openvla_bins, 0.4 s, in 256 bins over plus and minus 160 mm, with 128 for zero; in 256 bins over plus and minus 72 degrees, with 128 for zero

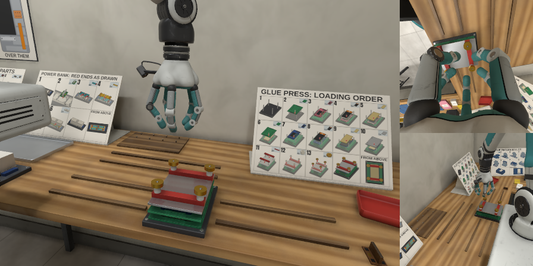R -59 -25 566, -4 95 32, 98 -3 20, 47, tips 0 -32 146, 29 -10 146, 19 25 146, -18 26 146, -30 -9 146. Base. Camera 361, 4 -95 -32

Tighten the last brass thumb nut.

163 110 84 128 128 128 79 128 128 128 129 129 128 128 129 128 128 128 128 128 128 128 128 128 128
